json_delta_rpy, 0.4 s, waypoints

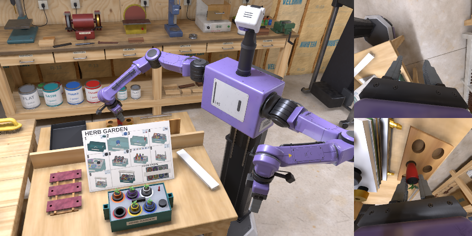R 347 -598 85, -37 -1 -93, 1 -100 0, 30. L 431 385 313, 0 0 -100, 85 53 0, 54. Base. Camera 1116 675 1152, -57 -58 -59, -74 68 4

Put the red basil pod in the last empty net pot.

{"right": {"position": {"x": 11.3, "y": 14.4, "z": 88.9}, "rotation": {"roll": 0.0, "pitch": 0.4, "yaw": -6.2}, "grip": 0.29}, "left": {"position": {"x": -0.5, "y": 0.3, "z": 0.1}}}
